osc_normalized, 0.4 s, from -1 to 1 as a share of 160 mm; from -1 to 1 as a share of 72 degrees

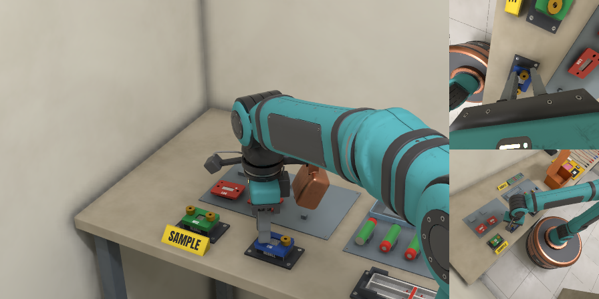R 597 62 44, 0 1 -100, 98 -20 0, 27. Camera -350 348 806, 83 -20 -51, -25 -97 -4

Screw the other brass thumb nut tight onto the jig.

[-0.001, 0.001, -0.001, 0.004, -0.002, 0.657, 0.52]
